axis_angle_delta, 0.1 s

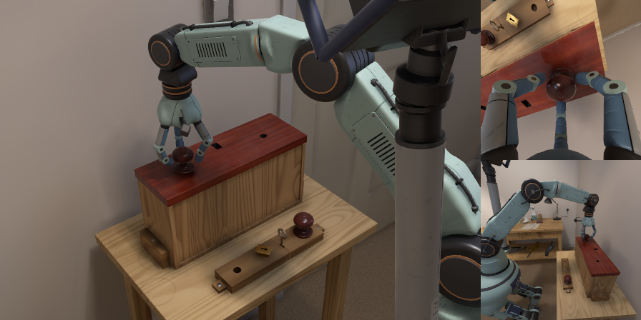R 567 158 976, 0 0 -100, 81 58 0, 55, tips 0 -36 146, 31 17 146, -31 18 147. Base. Camera -321 671 1673, 65 -49 -58, -61 -79 -1

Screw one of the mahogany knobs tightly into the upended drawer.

rotation: 0.00 0.00 1.00 27.5; gripper: 5.5; thumb: 0.0 0.0 0.0; index: 0.0 0.0 0.0; middle: 0.0 0.0 0.0
